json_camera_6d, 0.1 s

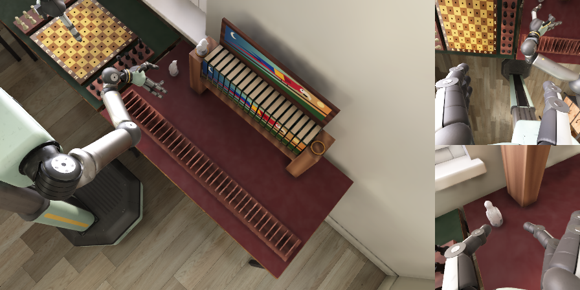R -276 -328 1606, 77 -15 62, 35 92 -20, 58, tips 0 -39 145, 23 103 129, 0 37 147, -23 103 129. L -539 -421 1199, -6 30 95, 74 65 -16, 126, tips 0 76 145, 23 -74 147, 0 -74 147, -23 -74 147. Base. Camera 1552, 6 -30 -95
{"right": {"position": [-0.276, -0.328, 1.606], "rotation": [0.541, -0.372, -0.755, 0.347, 0.916, -0.203], "gripper": 0.058, "thumb": [0.000, -0.039, 0.145], "index": [0.023, 0.103, 0.129], "middle": [0.000, 0.037, 0.147], "ring": [-0.023, 0.103, 0.129]}, "left": {"position": [-0.539, -0.421, 1.199], "rotation": [0.669, -0.695, 0.263, 0.741, 0.651, -0.163], "gripper": 0.126, "thumb": [0.000, 0.076, 0.145], "index": [0.023, -0.074, 0.147], "middle": [0.000, -0.074, 0.147], "ring": [-0.023, -0.074, 0.147]}, "base": [0.000, 0.000, 0.000]}

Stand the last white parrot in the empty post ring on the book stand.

{"right": {"position": [-0.275, -0.328, 1.606], "rotation": [0.541, -0.372, -0.754, 0.347, 0.916, -0.202], "gripper": 0.057, "thumb": [0.000, -0.038, 0.145], "index": [0.023, 0.103, 0.129], "middle": [0.000, 0.036, 0.146], "ring": [-0.023, 0.103, 0.129]}, "left": {"position": [-0.537, -0.421, 1.199], "rotation": [0.669, -0.695, 0.263, 0.741, 0.652, -0.161], "gripper": 0.126, "thumb": [0.000, 0.076, 0.145], "index": [0.023, -0.074, 0.147], "middle": [0.000, -0.074, 0.147], "ring": [-0.023, -0.074, 0.147]}, "base": [0.004, 0.029, 0.000]}
